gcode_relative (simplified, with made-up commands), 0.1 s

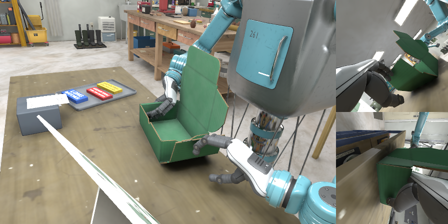R 482 -59 32, 79 0 -62, 5 100 7, 3, tips 13 39 122, 22 57 124, 4 58 125. L 461 266 73, 39 -69 -61, -29 53 -79, 57, tips 15 -12 124, 21 -88 124, 4 -80 125. Base. Camera 714 600 404, -36 -81 -46, -92 38 6

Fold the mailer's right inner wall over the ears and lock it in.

T1 G91 G1 X0.0 Y0.0 Z0.0 A0.0 B0.0 C0.0 S0.0
T2 G91 G1 X-0.1 Y-8.8 Z4.8 A-0.5 B-0.9 C-0.6 S66.7
